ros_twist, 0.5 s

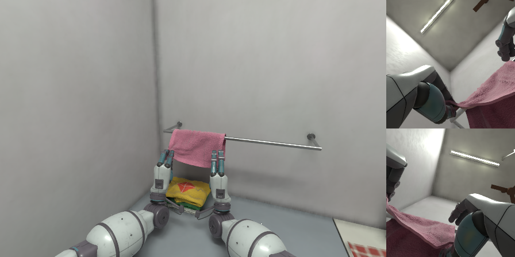R 993 31 1069, 86 9 51, -51 -4 86, 70, tips 21 13 153, 30 101 154, 6 106 154. L 994 229 1084, 90 -3 44, 44 0 -90, 0, tips 18 -44 154, 26 -62 154, 7 -60 154. Base. Head 9 14. Camera 240 14 1402, 96 15 -25, 15 -99 0

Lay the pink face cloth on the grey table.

right_twist: {linear: {x: -0.003, y: 0.002, z: -0.003}, angular: {x: 0.00, y: 0.02, z: 0.00}}
right_gripper: {position: 0.054}
right_thumb: {thumb_x: 0.000, thumb_y: 0.011, thumb_z: 0.000}
right_index: {index_x: 0.000, index_y: -0.015, index_z: 0.000}
right_middle: {middle_x: 0.000, middle_y: -0.015, middle_z: 0.000}
left_twist: {linear: {x: 0.000, y: 0.000, z: 0.000}, angular: {x: 0.00, y: 0.00, z: 0.00}}
left_gripper: {position: 0.000}
left_thumb: {thumb_x: 0.000, thumb_y: 0.000, thumb_z: 0.000}
left_index: {index_x: 0.000, index_y: 0.000, index_z: 0.000}
left_middle: {middle_x: 0.000, middle_y: 0.000, middle_z: 0.000}
cmd_vel: {linear: {x: 0.000, y: 0.000}, angular: {z: 0.000}}
head: {pan: 0.00, tilt: 0.00}
